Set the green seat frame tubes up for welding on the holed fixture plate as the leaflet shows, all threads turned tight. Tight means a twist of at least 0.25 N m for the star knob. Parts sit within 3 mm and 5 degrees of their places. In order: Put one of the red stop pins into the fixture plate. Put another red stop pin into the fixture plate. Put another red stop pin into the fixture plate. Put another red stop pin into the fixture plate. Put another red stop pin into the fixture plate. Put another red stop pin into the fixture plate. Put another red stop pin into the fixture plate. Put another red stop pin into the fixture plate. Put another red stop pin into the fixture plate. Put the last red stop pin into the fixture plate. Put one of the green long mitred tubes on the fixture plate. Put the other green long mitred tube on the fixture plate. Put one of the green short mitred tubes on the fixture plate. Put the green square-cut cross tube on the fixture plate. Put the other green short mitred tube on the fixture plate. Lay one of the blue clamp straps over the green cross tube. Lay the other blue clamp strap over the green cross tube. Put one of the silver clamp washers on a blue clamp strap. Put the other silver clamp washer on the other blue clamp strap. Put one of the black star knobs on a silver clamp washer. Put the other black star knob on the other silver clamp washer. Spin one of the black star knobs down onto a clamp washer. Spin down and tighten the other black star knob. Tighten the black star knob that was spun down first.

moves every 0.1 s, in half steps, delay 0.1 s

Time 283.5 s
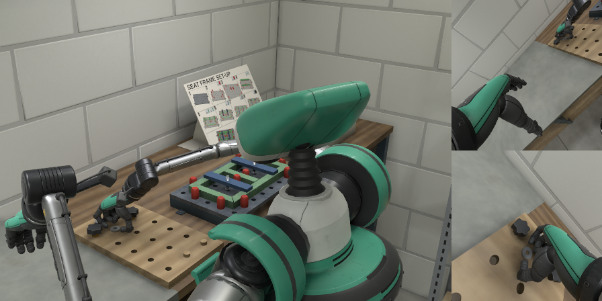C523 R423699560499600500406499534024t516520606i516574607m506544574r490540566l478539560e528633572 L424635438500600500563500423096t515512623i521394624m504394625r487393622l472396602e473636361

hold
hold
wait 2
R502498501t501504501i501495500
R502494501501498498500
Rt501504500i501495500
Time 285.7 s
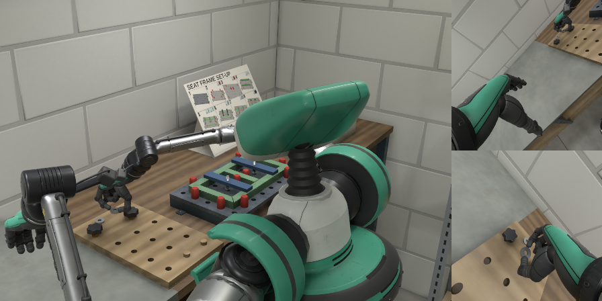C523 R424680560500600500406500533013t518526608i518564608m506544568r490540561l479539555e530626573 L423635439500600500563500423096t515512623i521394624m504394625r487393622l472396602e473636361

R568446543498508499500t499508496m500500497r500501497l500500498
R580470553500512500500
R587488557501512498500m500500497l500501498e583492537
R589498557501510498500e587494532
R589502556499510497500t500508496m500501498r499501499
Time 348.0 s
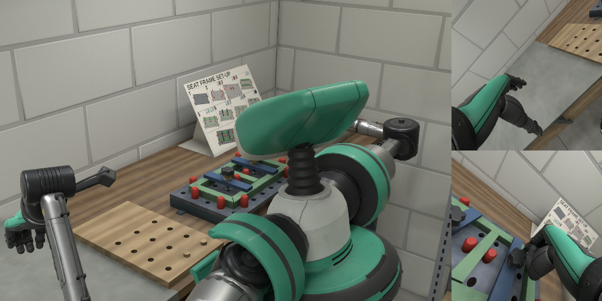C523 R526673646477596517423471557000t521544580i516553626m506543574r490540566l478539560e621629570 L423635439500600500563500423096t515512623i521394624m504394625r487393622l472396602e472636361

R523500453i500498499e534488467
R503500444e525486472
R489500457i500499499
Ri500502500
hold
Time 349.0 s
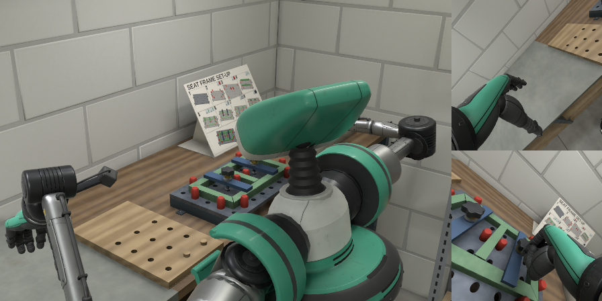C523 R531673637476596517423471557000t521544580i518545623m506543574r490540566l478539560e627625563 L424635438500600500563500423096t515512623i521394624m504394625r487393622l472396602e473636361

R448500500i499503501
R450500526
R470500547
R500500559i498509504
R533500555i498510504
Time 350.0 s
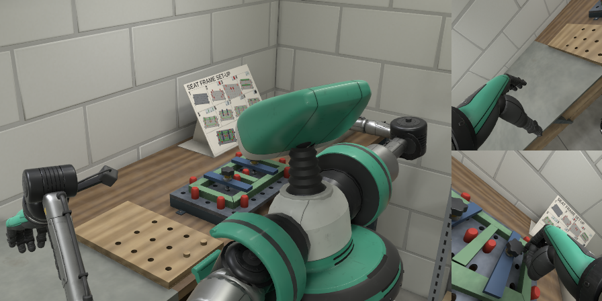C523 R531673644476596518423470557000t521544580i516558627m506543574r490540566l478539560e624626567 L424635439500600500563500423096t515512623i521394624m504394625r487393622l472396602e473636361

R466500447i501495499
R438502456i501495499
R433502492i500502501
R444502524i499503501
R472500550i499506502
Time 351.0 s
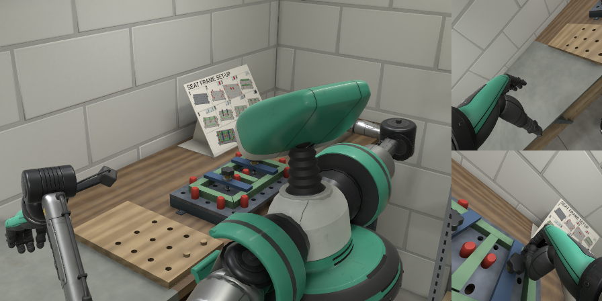C523 R522672647476596517423471557000t521544580i517547624m506543574r490540566l478539560e618630573 L424635439500600500563500423096t515512623i521394624m504394625r487393622l472396602e472636361

R493468456i500501500
R482482423
R477496407i500502501e526488477
R476502402i500502501
R474502404500500500500
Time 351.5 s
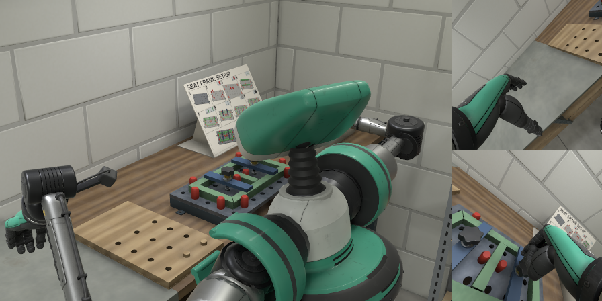C523 R518666633476596518423470557000t521544580i518546624m506543574r490540566l478539560e622627569 L424635438500600500563500423096t515512623i521394624m504394625r487393622l472396602e472636361

R473502406
R477502413
R481502427
R487502454
R494502479
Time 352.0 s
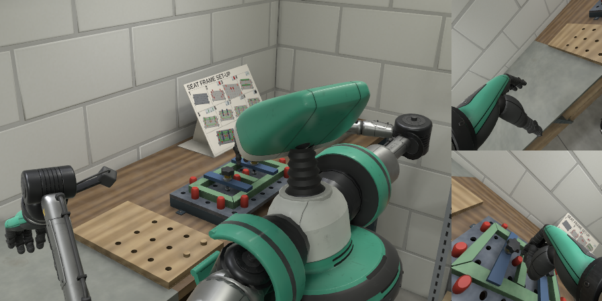C523 R512666609476595518423470556000t521544580i518548625m506543574r490540566l478539560e625625566 L424635438500600500563500423096t515512623i521394624m504394625r487393622l472396602e472637361

hold
R499500497500500500500
hold
R499498496
hold
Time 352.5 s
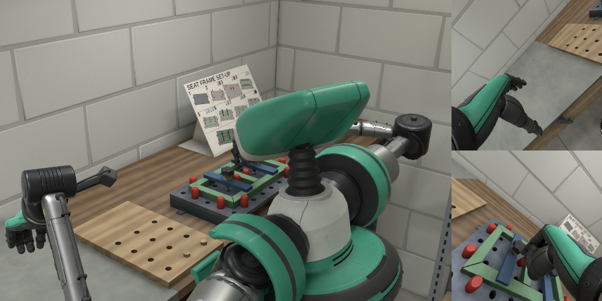C523 R511667606476595518423470557000t521544580i518548625m506543574r490540566l478539560e625625566 L424635439500600500563500423096t515512623i521394624m504394625r487393622l472396602e472637361

R501500498
hold
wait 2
R468508482
R438518470500502500500
R428524496
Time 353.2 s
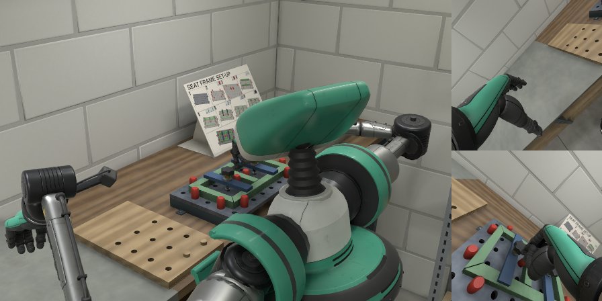C523 R508667604476596518423470557000t521544580i518548625m506543574r490540566l478539560e623626568 L424635438500600500563500423096t515512623i521394624m504394625r487393622l472396602e472637361

R437524534
R474516557
R514506563
R541500549
R552500529
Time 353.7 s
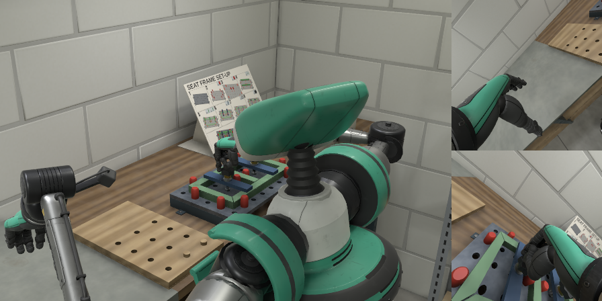C523 R498672612476596517423471557000t521544580i518549625m506543574r490540566l478539560e613633576 L423635439500600500563500423096t515512623i521394624m504394625r487393622l472396602e472637361

R554500500500500500500i500496499
R548500473
R528500452i500494498e529486474
R502500442i501493498
R469500444i501494498
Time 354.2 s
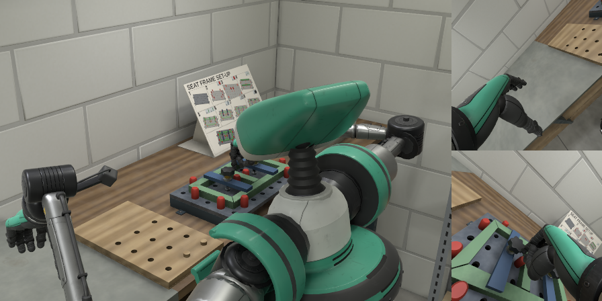C523 R510673612477596518424470558000t521544580i517550625m506543574r490540566l478539560e622627568 L424634439500600500563500423096t515512623i521394624m504394625r487393622l472396602e472637361

R449500463i500498499
R444500497i499500500
R454500527i499502501
R477500547i499503501
R503500556i499504502
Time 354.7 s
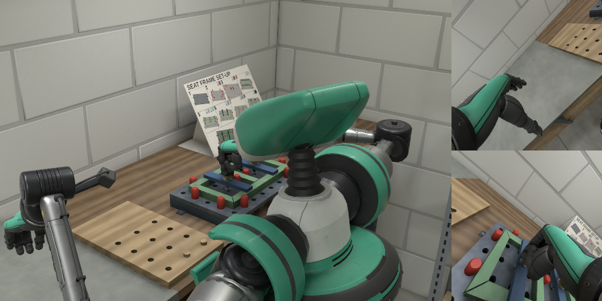C523 R498673606476596517423471557000t521544580i519540622m506543574r490540566l478539560e614632575 L423635438500600500563500423096t515512623i521394624m504394625r487393622l472396602e472637361

R534500553i499505502
R554500534i499502501
R560500504
R550500474i500497499
R526500452i500496499
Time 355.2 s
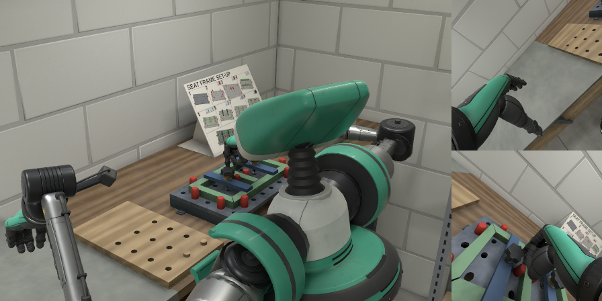C523 R506673616476596518424470557000t521544580i517552626m506543574r490540566l478539560e619629572 L424635439500600500563500423096t515512623i521394624m504394625r487393622l472396602e472637361

R499500443i501495498
R470500449i500497499
R449500467i500501500
R446500498i499502501
R454500525i499504502
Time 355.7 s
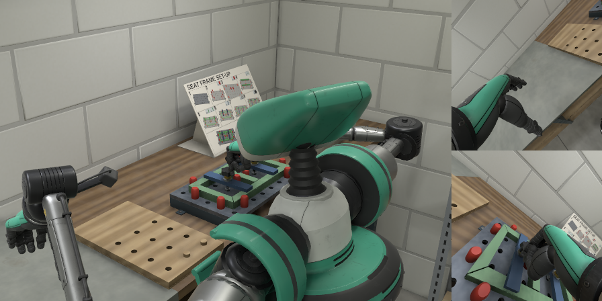C523 R504673604476596518423470557000t521544580i518541622m506543574r490540566l478539560e619629571 L424635438500600500563500423096t515512623i521394624m504394625r487393622l472396602e472637361

R477500547i499506503
R503500558
R532500552i499506502
R552500533i499502501
R558500504i499500500
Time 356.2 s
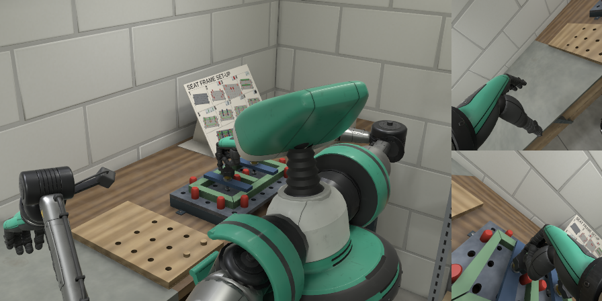C523 R499673614476596517423471557000t521544580i517551626m506543574r490540566l478539560e614632575 L423635438500600500563500423096t515512623i521394624m504394625r487393622l472396602e472637361

R548500473i499500500
R525500453i500498499
R498500445i500497499
R469500446i500496499
R442500457i500499500
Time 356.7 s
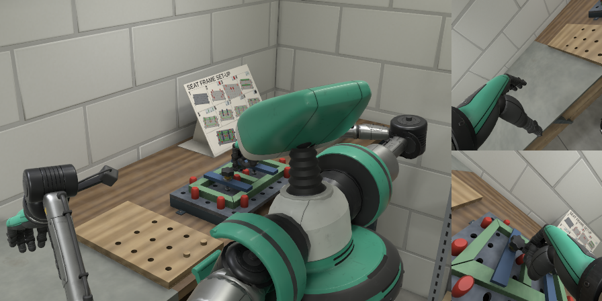C523 R511673610477595519424470558000t521544580i517550625m506543574r490540566l478539560e623626568 L424634439500600500563500422096t515512623i521394624m504394625r487393622l472396602e472636361

R439500495i499502501
R448500525i499505502
R474502548i499505502
R502500559i499505502
R532500552i499505501
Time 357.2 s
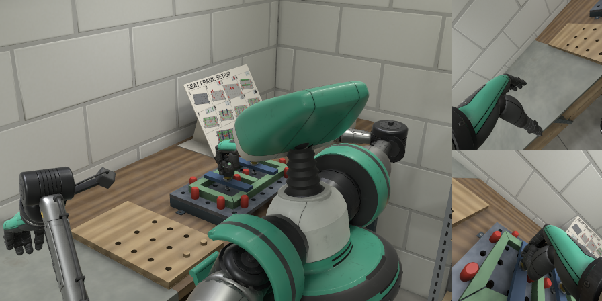C523 R497673608476596517423471557000t521544580i518545624m506543574r490540566l478539560e613633576 L423635438500600500563500423096t515512623i521394624m504394625r487393622l472396602e472637361

R550500533
R556500503e544478468
R548500473e545476464
R526500452
R503500444i500498499
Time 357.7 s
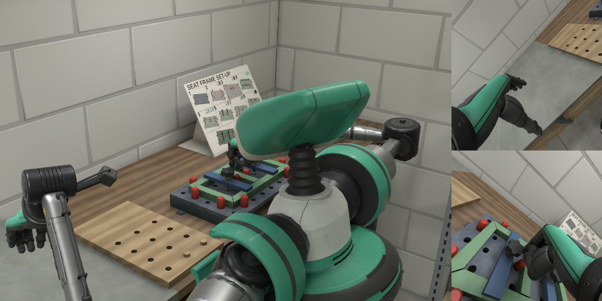C523 R509673614476595518424470557000t521544580i517551625m506543574r490540566l478539560e621628570 L424635439500600500563500423096t515512623i521394624m504394625r487393622l472396602e472636361

R492500460
Ri499502500
hold
Ri500502501
Ri500502501
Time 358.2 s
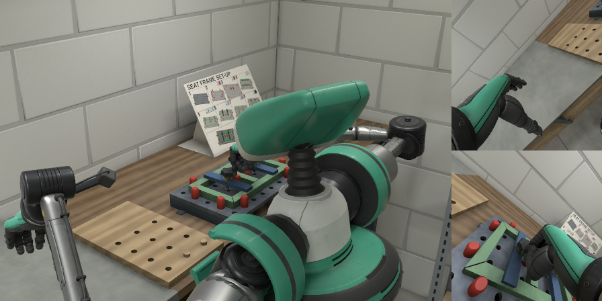C523 R508673606476596518423471557000t521544580i518545623m506543574r490540566l478539560e623627568 L423635438500600500563500423096t515512623i521394624m504394625r487393622l472396602e472636361

hold
R487498494i499503501
R465500485i499504501
R451500491
R448500513i499506502
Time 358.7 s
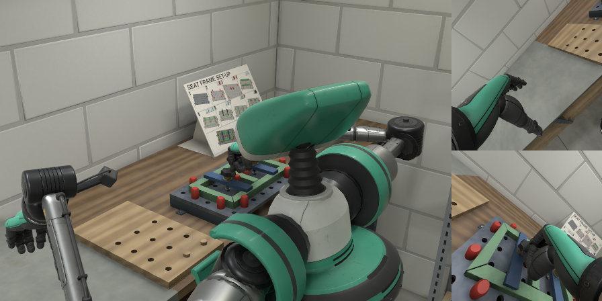C523 R506673605476596517423471557000t521544580i518543623m506543574r490540566l478539560e621628570 L424635438500600500563500423096t515512623i521394624m504394625r487393622l472396602e472636361

R460500540i499506502
R486500558i499507502
R515500557
R544500546i498507502
R557500518
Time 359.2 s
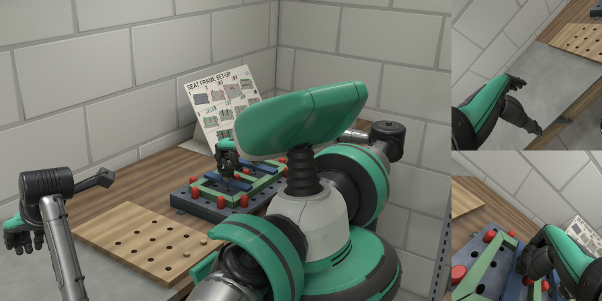C523 R498674613476596517423471557000t521544581i517549625m506543574r490540566l478539560e613633576 L423635438500600500563500423096t515512623i521394624m504394625r487393622l472396602e472636361

R557500487
R537500461
R512500447
R483500447
R452500451i500498499
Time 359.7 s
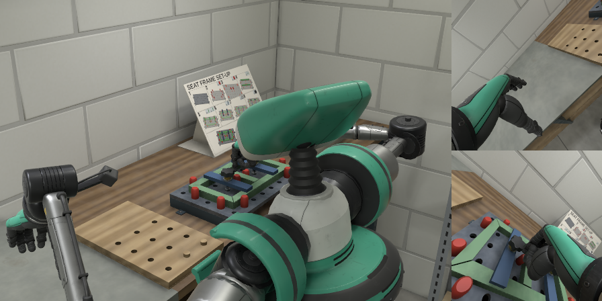C523 R511674611477596519424470558000t521544580i516553626m506543574r490540566l478539560e623626568 L424634439500600500563500422096t515512623i521394624m504394625r487393622l472396602e472636361

R443496467i499503501
R454492481i499504501
R473480493i499504501
R492462504i500501500
R501462509501492498500i500499500
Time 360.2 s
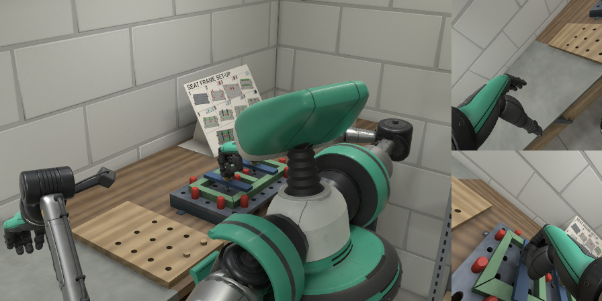C523 R500672603477596517423471557000t521544580i517548624m506543574r490540566l478539560e616631574 L423635438500600500563500423096t515512623i521394624m504394625r487393622l472396602e472636361

R501476509500480494500i500499500
R501488509499470491500i500498500
R502494507499466491500i500499500
R502496507499466491500
R500496506499464491500i500501500
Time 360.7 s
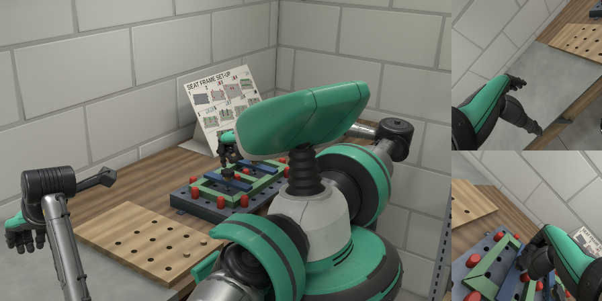C523 R501666605479597513412476542000t521544580i517547624m506543574r490540566l478539560e616631574 L423635438500600500563500423096t515512623i521394624m504394625r487393622l472396602e472636361

R502494507499464489500
R502494507499466489500
R503496505499466491500i500502501
R502498507499464491500i500502501
R502496507501464490500
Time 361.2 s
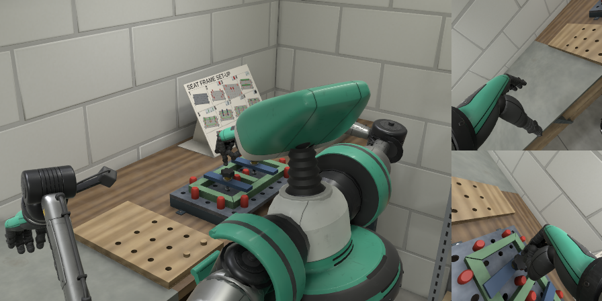C523 R501665607485599506402484512000t521544580i518546624m506543574r490540566l478539560e611633577 L423635438500600500563500423096t515512623i521394624m504394625r487393622l472396602e472636361

R502496507501466490500
R503498509499466489500
R503498509499466491500
R502496507499466491500e459508516
R504496508499466489500
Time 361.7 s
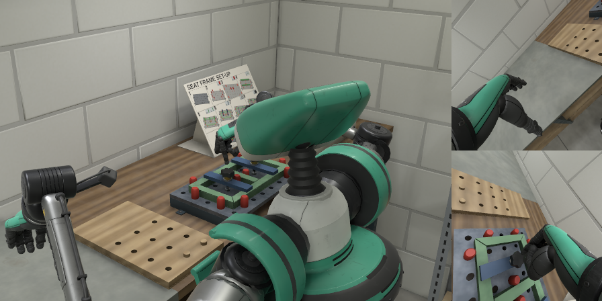C523 R502664609493600501402493479000t521544580i518548625m506543574r490540566l478539560e602637582 L424635438500600500563500423096t515512623i521394624m504394625r487393622l472396602e472636361

R502498507499470491500
R501500504500478494500
R501498504501488496500
R501498503501494498500
hold
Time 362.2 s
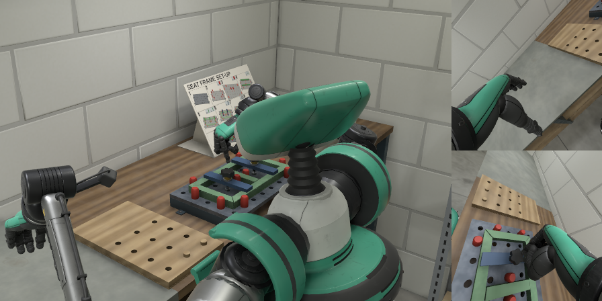C523 R503664610499600500410499457000t521544580i518548625m506543574r490540566l478539560e593639585 L423635439500600500563500423096t515512623i521394624m504394625r487393622l472396602e473636361

R500500500501498498500
hold
hold
R502498501
hold
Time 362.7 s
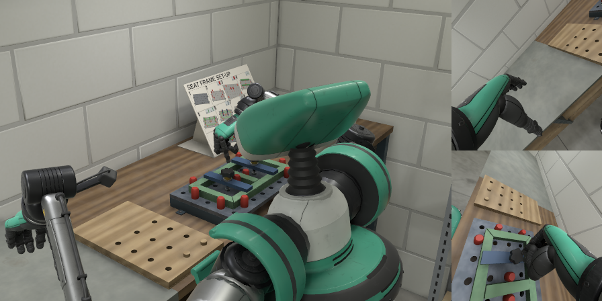C523 R503664610500600500411500455000t521544580i518548625m506543574r490540566l478539560e592639585 L423635439500600500563500423096t515512623i521394624m504394625r487393622l472396602e473636361

hold
Rt500500502i499503501
Rt499499515i499517504m499501511
Rt497483537i501534505m499510532
Rt495455541i502548500m499538547
Rt496448528i505541497m501560539
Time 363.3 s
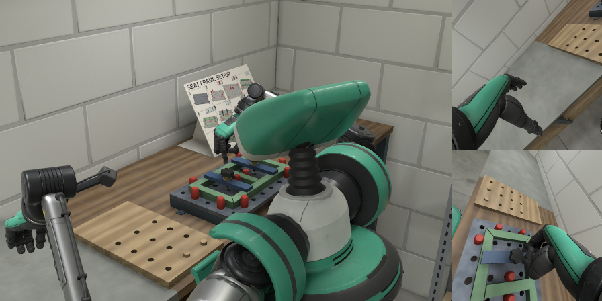C523 R503664611500600500411500455000t520543596i517563628m505544587r490540566l478539560e592639585 L424635439500600500563500423096t515512623i521394624m504394625r487393622l472396602e473636361

Ri504523497m501553520l501500500
Rt499480498i504513497m501529503
Ri503505498m501510499
hold
Rm500502500
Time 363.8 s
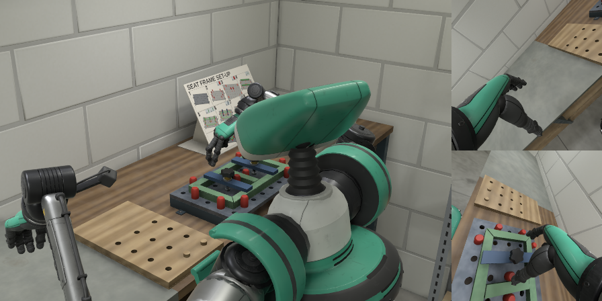C523 R503664611500600500411500455096t515489624i523604625m506604626r490540566l479539560e592639585 L424635438500600500563500423096t515512623i521394624m504394625r487393622l472396602e473636361

R500506500t500505501i500492501m500494500
R500518500t500511501i500486501m500489499
R501528498t500512501i500485501m500489500
R499534497499500502500t500513500i500487500m500488500
R498536499t500512500i500487500m500487500
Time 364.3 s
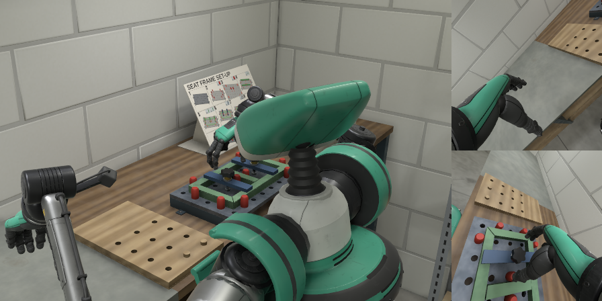C523 R503667610500600500411500455082t515498624i524592625m506596625r490540566l479539560e593639585 L424635438500600500563500423096t515512623i521394624m504394625r487393622l472396602e473636361

R500530500t500512500i500487500m500488500
R500518500t500513500i500488500m500488500
R500506500t500511500i500488500m500488500
Rt500510500i500489500m500488500
Rt500509500i500495500m500488500
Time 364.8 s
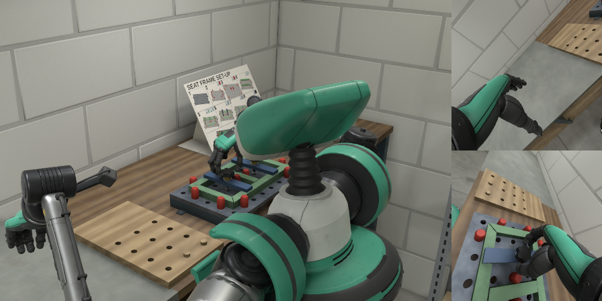C523 R503674610499600500411499455045t515516624i524574625m506578625r490540566l479539560e595641584 L424635439500600500563500423096t515512623i521394624m504394625r487393622l472396602e473636361

R502500501t500509500i500501500m500495500
Rt500504499i499496499m500498499
Rt501515497i499490498m500493497r500500497l500500498
Rt502519495i498486497m499490496l501500497
Rt502520495m499489496r500500497
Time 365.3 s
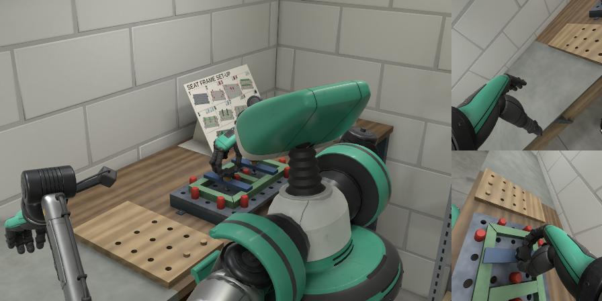C523 R503674610499600500411499455037t515521625i524571626m506573626r490540566l479539560e595641584 L424635438500600500563500423096t515512623i521394624m504394625r487393622l472396602e473636361

R500500500500514500500t502521494i498487496m500489496r500500497l501501497
R502500501500536500500t502523493i498486496m500488496r500500497
R501500503500552500500t502525493i498485496m500488496r500500497l500500497
R501500503500560500500t503527492i498484496m500487495r500500497l500500498
R502500501500560500500l500500498
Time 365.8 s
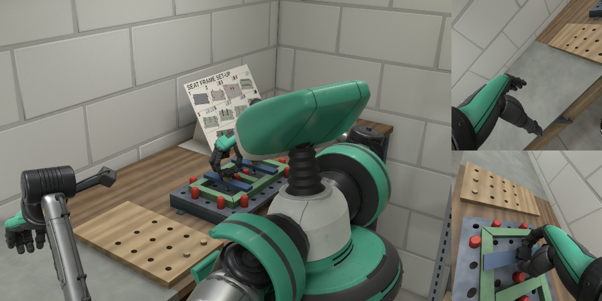C523 R503674610500600500403500476035t515521624i524570625m506572625r490540561l479539555e600639583 L423635438500600500563500423096t515512623i521394624m504394625r487393622l472396602e473636361

R502500501500560500500r500501497l500501498
R501500503500560500500l500501498
R501500503500560500500
R502500501500560500500r499501499l500501499
R504500501500560500500
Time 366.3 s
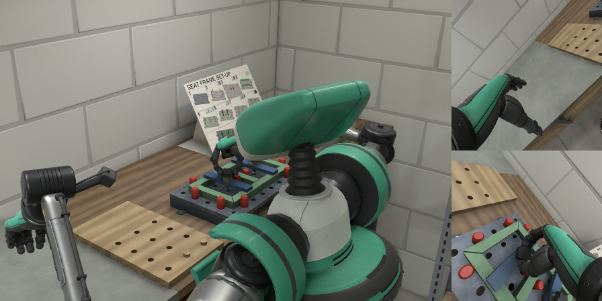C523 R503674610499600500405500531035t515522624i524570625m507572625r490541557l479540552e606636580 L423635438500600500563500423096t515512623i521394624m504394625r487393622l472396602e473636361

R503500503500560500500
R503500503501560498500r500501499l500501499
R504500501501560498500
R504500501501560498500e470506514
R504500501501560498500
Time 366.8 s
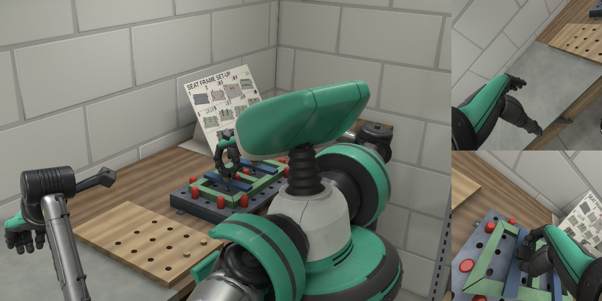C523 R502674610499600500435500576034t514522624i525571625m507572625r490542556l478542551e604637581 L423635438500600500563500423096t515512623i521394624m504394625r487393622l472396602e473636361

R504500501501560498500
R506500502500560500500t505526492r500501500
R506500502500560500500
R506500502501552498500t508526492m499486495
R506500502499536497500
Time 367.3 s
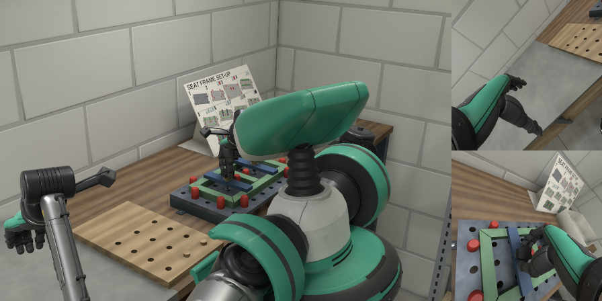C523 R502674610498600501484499599034t512522624i525570625m507572625r490543556l478542551e592640585 L423635438500600500563500423096t515512623i521394624m504394625r487393622l472396602e472637361

R506498500499526497500
R502498501500500500500t511527493
hold
hold
Rt510528491i497484495m499488496
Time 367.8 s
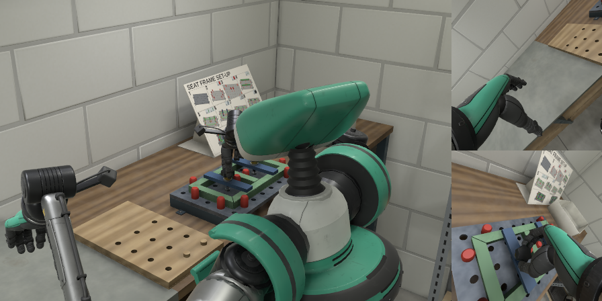C523 R503674610498600501497499600034t513521624i525570625m507571624r490543556l478542551e589642586 L424635439500600500563500423096t515512623i521394624m504394625r487393622l472396602e472637361

hold
hold
R501498498500510500500
R501498498500524500500
R500498500500532500500t511527492i497483495
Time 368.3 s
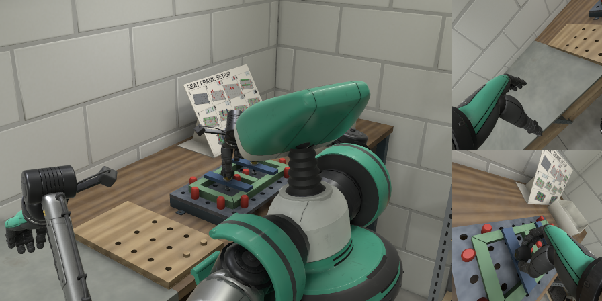C523 R502674610499600501499499600034t513521624i525570625m507571624r490543556l478542551e588642586 L424635439500600500563500423096t515512623i521394624m504394625r487393622l472396602e472637361

R501498498500536500500
R501498498500530500500t514528492
R501498498500520500500
R500498500500492500500t516528491
hold
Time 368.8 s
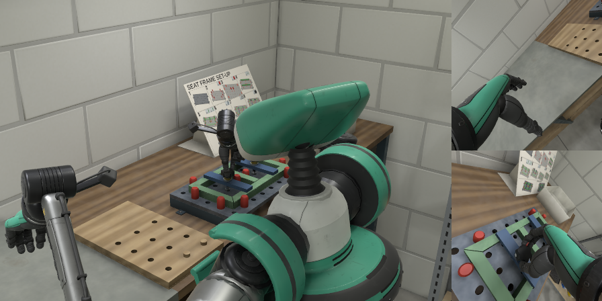C523 R502674610499600501523499597034t511521624i525570625m507571625r490543556l478542551e581643587 L423635439500600500563500423096t515512623i521394624m504394625r487393622l472396602e472637361

hold
hold
hold
Rt509516497i497490498m499493498
Rt501501500i500499500m500499500
R498496499t500499500i500501500m500501500
